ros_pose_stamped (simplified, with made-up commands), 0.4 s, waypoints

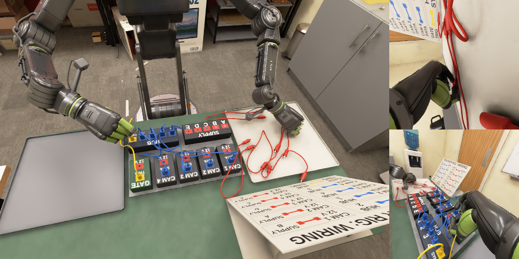R 586 -121 174, -6 56 -83, 76 57 32, 11, tips 17 29 106, 17 66 108, 6 44 74, -10 40 66, -21 39 60. L 566 509 8, -15 76 -64, -98 -19 0, 3, tips 17 -32 106, 19 -56 106, 6 -44 71, -10 -40 63, -21 -39 57. Base. Camera 918 -29 625, -54 16 -82, 21 98 5
right_pose: {position: {x: 0.5861, y: -0.1215, z: 0.1744}, orientation: {x: -0.390, y: -0.873, z: -0.253, w: 0.150}}
right_gripper: {position: 0.0112}
right_thumb: {thumb_x: 0.0173, thumb_y: 0.0285, thumb_z: 0.1062}
right_index: {index_x: 0.0174, index_y: 0.0659, index_z: 0.1077}
right_middle: {middle_x: 0.0061, middle_y: 0.0435, middle_z: 0.0737}
right_ring: {ring_x: -0.0099, ring_y: 0.0401, ring_z: 0.0658}
right_little: {little_x: -0.0211, little_y: 0.0394, little_z: 0.0597}
left_pose: {position: {x: 0.5658, y: 0.5089, z: 0.0081}, orientation: {x: -0.699, y: 0.575, z: 0.330, w: 0.269}}
left_gripper: {position: 0.0028}
left_thumb: {thumb_x: 0.0168, thumb_y: -0.0320, thumb_z: 0.1060}
left_index: {index_x: 0.0188, index_y: -0.0558, index_z: 0.1058}
left_middle: {middle_x: 0.0063, middle_y: -0.0437, middle_z: 0.0709}
left_ring: {ring_x: -0.0098, ring_y: -0.0402, ring_z: 0.0629}
left_little: {little_x: -0.0209, little_y: -0.0393, little_z: 0.0567}
base: {forward: 0.0000, left: 0.0000, turn_left: 0.000}

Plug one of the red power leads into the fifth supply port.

right_pose: {position: {x: 0.5869, y: -0.1207, z: 0.1739}, orientation: {x: -0.390, y: -0.873, z: -0.253, w: 0.150}}
right_gripper: {position: 0.0113}
right_thumb: {thumb_x: 0.0172, thumb_y: 0.0287, thumb_z: 0.1062}
right_index: {index_x: 0.0173, index_y: 0.0658, index_z: 0.1076}
right_middle: {middle_x: 0.0057, middle_y: 0.0439, middle_z: 0.0733}
right_little: {little_x: -0.0208, little_y: 0.0394, little_z: 0.0598}
left_pose: {position: {x: 0.5660, y: 0.5107, z: 0.0149}, orientation: {x: -0.699, y: 0.574, z: 0.330, w: 0.270}}
left_gripper: {position: 0.0000}
left_thumb: {thumb_x: 0.0197, thumb_y: -0.0479, thumb_z: 0.0989}
left_index: {index_x: 0.0216, index_y: -0.0430, index_z: 0.0999}
left_middle: {middle_x: 0.0064, middle_y: -0.0437, middle_z: 0.0659}
left_ring: {ring_x: -0.0098, ring_y: -0.0402, ring_z: 0.0589}
left_little: {little_x: -0.0206, little_y: -0.0393, little_z: 0.0538}
